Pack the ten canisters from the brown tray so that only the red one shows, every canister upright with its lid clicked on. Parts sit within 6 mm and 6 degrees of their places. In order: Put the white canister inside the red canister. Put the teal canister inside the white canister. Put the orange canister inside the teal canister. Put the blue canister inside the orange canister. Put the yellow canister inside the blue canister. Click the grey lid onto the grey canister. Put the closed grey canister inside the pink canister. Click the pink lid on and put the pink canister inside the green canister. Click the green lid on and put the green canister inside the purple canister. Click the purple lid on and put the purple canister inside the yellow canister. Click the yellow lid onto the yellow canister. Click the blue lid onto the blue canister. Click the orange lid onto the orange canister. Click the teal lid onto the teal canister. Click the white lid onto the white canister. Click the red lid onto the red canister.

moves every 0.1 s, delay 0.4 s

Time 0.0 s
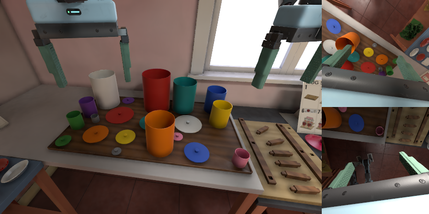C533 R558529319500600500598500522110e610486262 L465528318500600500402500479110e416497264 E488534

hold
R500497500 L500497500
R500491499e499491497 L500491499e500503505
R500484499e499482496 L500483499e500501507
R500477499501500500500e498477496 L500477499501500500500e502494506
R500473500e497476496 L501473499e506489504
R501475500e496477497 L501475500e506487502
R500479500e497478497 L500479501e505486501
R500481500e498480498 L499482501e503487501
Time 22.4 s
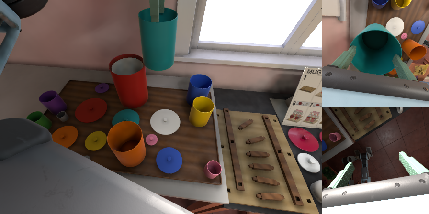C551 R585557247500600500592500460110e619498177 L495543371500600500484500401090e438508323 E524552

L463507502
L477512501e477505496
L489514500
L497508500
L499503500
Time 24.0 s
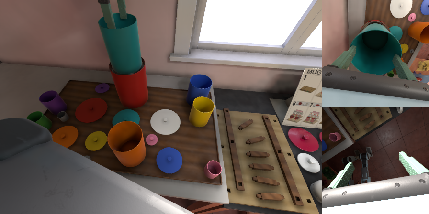C551 R586557247500600500592500460110e619498177 L464549372500600500484500401090e410513321 E524552

L500534500
L500538500
L500539500e495513501
L500538499
L500538499
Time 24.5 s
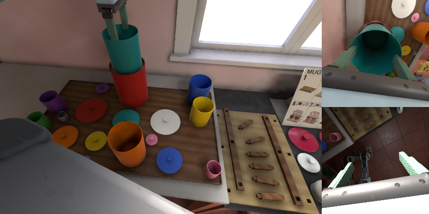C551 R586557247500600500592500460110e619498177 L464559372500600500484500401090e408517322 E524552

L500537500
L500534500
L500525500
L500517500
L500512500
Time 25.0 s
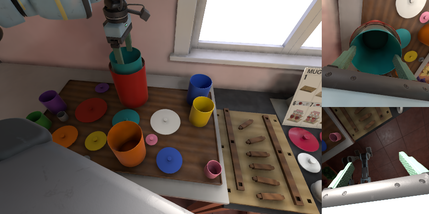C551 R585557247500600500592500460110e619498177 L464580372500600500484500401090e405525323 E524552

L500509499
hold
hold
L500501500500500500490
L500501500500500500490
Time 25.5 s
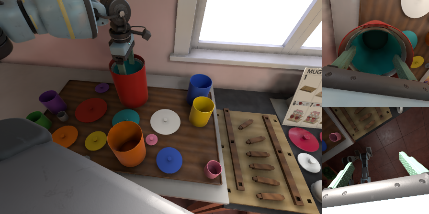C551 R585557247500600500592500460110e619498177 L464593372500600500484500401090e405531323 E524552

L500501500500500500483
hold
hold
hold
L500498500
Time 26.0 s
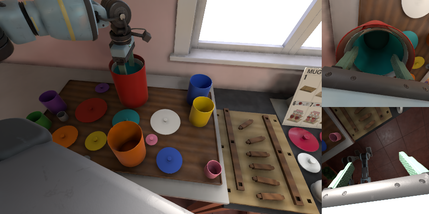C551 R585557247500600500592500460110e619498177 L464594372500600500484500401080e405531324 E524552

L500491500
L500483500
L500475500e501487498
L500470498
L501471493
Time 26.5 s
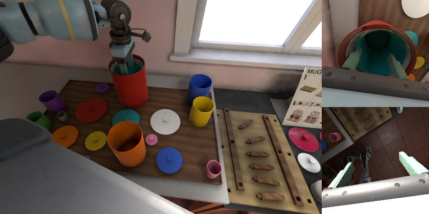C551 R585557247500600500592500460110e619498177 L464594372500600500484500401063e405531323 E524552

L501477485
L502484473
L503491460
L503498452
L504502449e482498491
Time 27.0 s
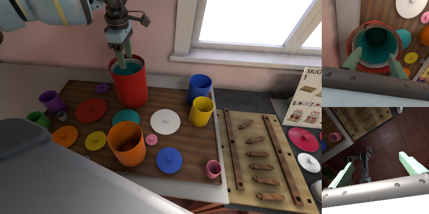C551 R585557247500600500592500460110e619498177 L465580370500600500484500401063e405526322 E524552

L505504449e486496492
L505506448
L504510448
L504512450
L504517451
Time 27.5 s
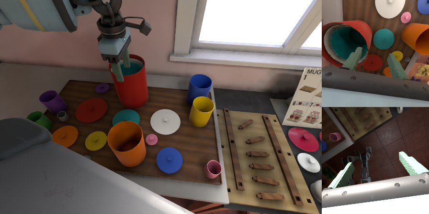C551 R586557247500600500592500460110e620498177 L467578347500600501484501401063e396524318 E524552

L504518452
L504518455e505501503
L504516461
L503512470
L502508480
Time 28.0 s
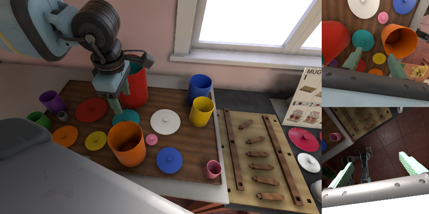C551 R586557247500600500592500460110e619498177 L469584319500600500484500401063e392525316 E524552

L501504489
hold
L500500500
hold
L500501500
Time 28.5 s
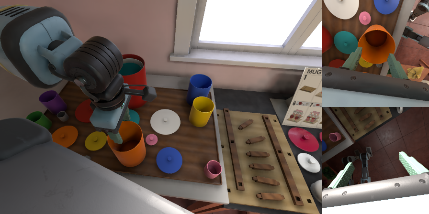C551 R586557247500600500592500460110e619498177 L470591303500600500484500401063e395526318 E524552

L500506500
L500512500
L500516500
L500518500
L500517500
L499513500
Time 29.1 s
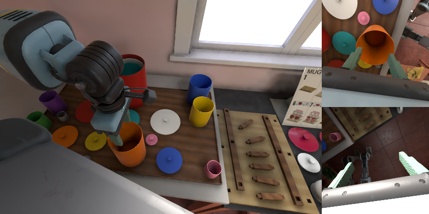C551 R586557247500600500592500460110e619498177 L470593302500600500484500401063e396527319 E524552

L500507500
hold
hold
hold
L500499500500500500518
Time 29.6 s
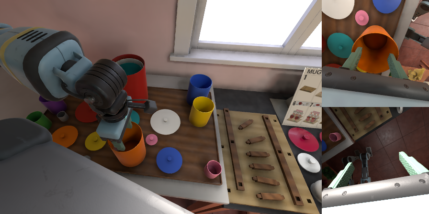C551 R586557247500600500592500460110e619498177 L470601302500600500484500401063e396531320 E524552

hold
L500499500
hold
hold
hold
hold
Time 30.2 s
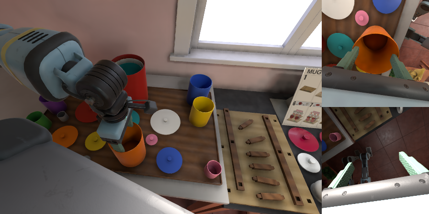C551 R586557247500600500592500460110e619498177 L470601302500600500484500401077e397531320 E524552

L500493500e499494500
L500487501e497491498
L499480504e497487496
L499474507
L499466513
L499460520
L498456523
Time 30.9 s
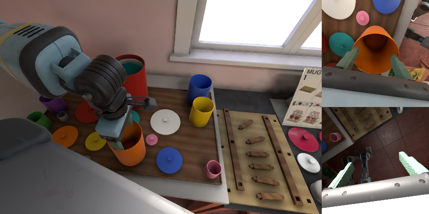C551 R586557247500600500592500460110e619498177 L470598302500600500484500401078e396530319 E524552

L498454523
L498454524e498482494
L498454524
L498455523
L498457523
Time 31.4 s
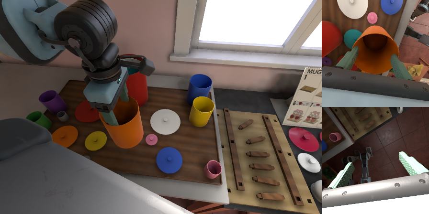C551 R585557247500600500592500460110e619498177 L469577312500600499484499401078e393522316 E524552

L498466523
L499474526
L498482535e508493502
L497486544e510494503
L496488549
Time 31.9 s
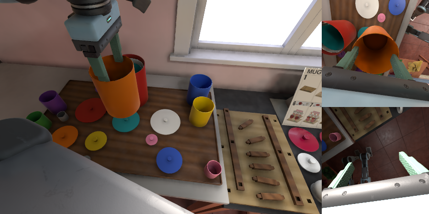C551 R586557247500600500592500460110e619498177 L468553325500600499484499401078e393514314 E524552

L496489551
L496491552
L496496551
L496503546
L497509539
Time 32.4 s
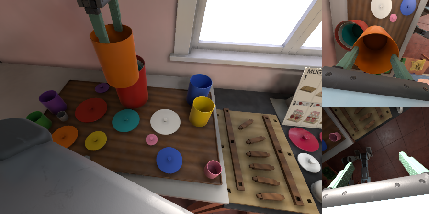C551 R585557247500600500592500460110e619498177 L467544346500600499484499401078e398511316 E524552

L499514525e510502504
L500515512
L500509504
hold
hold
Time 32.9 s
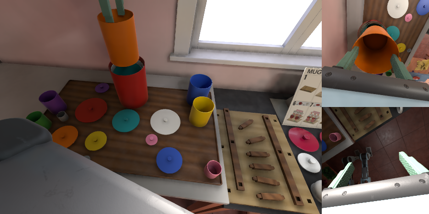C551 R585557247500600500592500460110e619498177 L465545370500600499484499401078e409512320 E524552

L500507500
L500515500
L499518500
L500515500
L500512499
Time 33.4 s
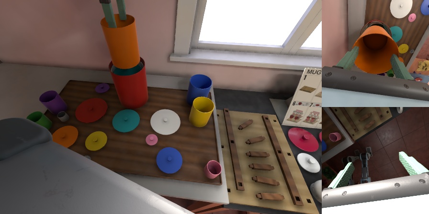C551 R586557247500600500592500460110e619498177 L465549372500600500484500401078e410513321 E524552

L500511499
L500511500
L500512500
L500517500
L500528500
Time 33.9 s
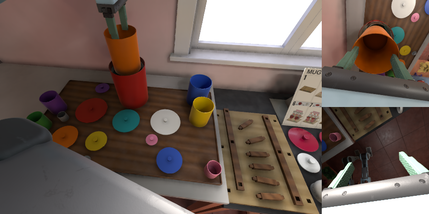C551 R586557247500600500592500460110e619498177 L464557372500600500484500401078e408517322 E524552

L499545501
L498562503
L497573505
L499552504e498517502
L500536498
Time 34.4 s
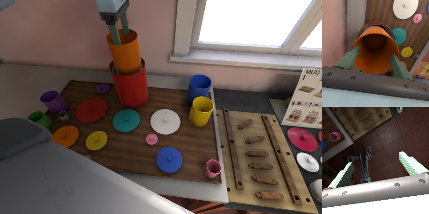C551 R586558247500600501592500460110e619498178 L465561373501600504484504401077e407519323 E524552

L501533497
L501528500
L500521501
L500513500
L500509499
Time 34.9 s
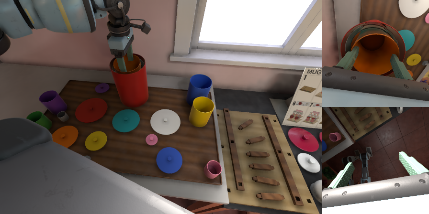C551 R586557247500600500592500460110e619498177 L464589373500600500484500401077e405529324 E524552

L500505500
hold
hold
hold
L500500500501500500490
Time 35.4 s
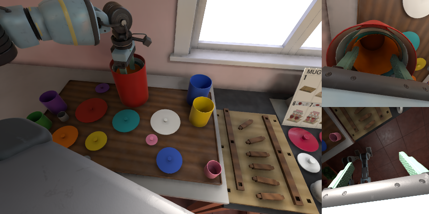C551 R586557247500600500592500460110e619498177 L464599372500600500484500401077e406533324 E524552

L500500500501500500490
L500500500501500500491
hold
L500499502
L500499504
L501498505
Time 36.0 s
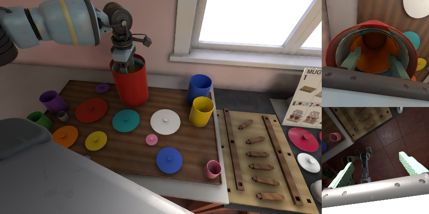C551 R586557247500600500592500460110e619498177 L464599372500600500484500401067e406534324 E524552

L500498505
L500499504
L500500502
hold
hold
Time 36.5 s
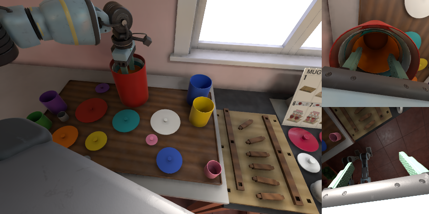C551 R586557247500600500592500460110e619498177 L465598374500600500484500401063e406534324 E524552

L500501497
L500501495
L500501496
hold
hold
L500500500500499500519
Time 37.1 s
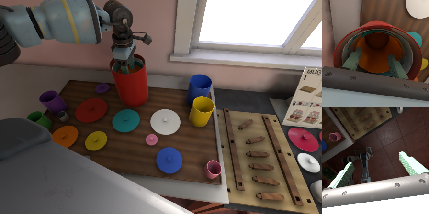C551 R586557247500600500592500460110e619498177 L465598374500600500484500401063e407534324 E524552

hold
L500499500500500500500
hold
hold
L500497501
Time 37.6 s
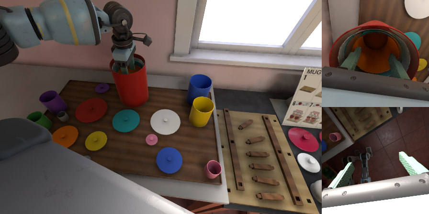C551 R586557247500600500592500460110e619498177 L465598373500600500485500401074e406534324 E524552

L500496501
L501497501
L501499502
L500501501
L500503500
hold
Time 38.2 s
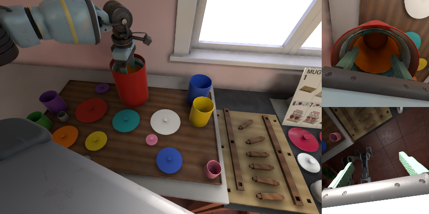C551 R586557247500600500592500460110e619498177 L465598373500600500484500401078e406533324 E524552

hold
L500500500500500500490
L500500500500500500490
L500500500500500500490
hold
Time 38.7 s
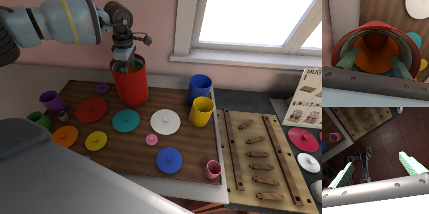C551 R586557247500600500592500460110e619498177 L465598374500600500484500401078e407534324 E524552

L500500500500500500490
hold
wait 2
L500499500
L499493500
L500485500
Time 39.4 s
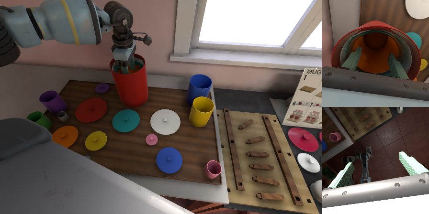C551 R586557247500600500592500460110e619498177 L465598374500600500484500401064e407534324 E524552

L500477500
L500471500
Re500500499 L500467500e500484498
L500467500e501484498
L500473500e501487498
L500481500
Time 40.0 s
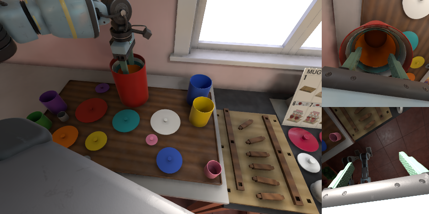C551 R586557247500600500592500460110e619498177 L465591374500600500484500401064e406532324 E524552

L500490500
hold
L500500500
hold
hold
